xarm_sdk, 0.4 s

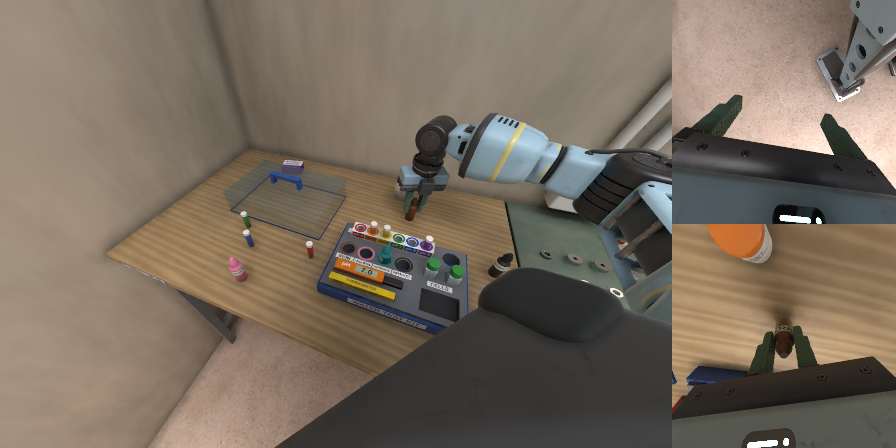R 520 -463 846, 1 0 -100, -46 -89 -1, 26. L 1 290 350, 33 -2 -94, -63 -75 -21, 110. Base. Camera 200 -39 1269, 62 -33 -71, -48 -88 0
right.set_servo_cartesian([519.9, -462.6, 845.7, -179.7, -0.2, -27.6])
right.set_gripper_position(200)
left.set_servo_cartesian([0.7, 289.7, 349.8, -167.7, -15.3, -43.3])
left.set_gripper_position(850)
base.move(0.0, 0.0, 0.0)

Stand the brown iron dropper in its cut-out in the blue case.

right.set_servo_cartesian([518.6, -451.9, 888.6, -179.7, -0.2, -25.8])
right.set_gripper_position(171)
base.move(0.2, -0.1, 0.0)
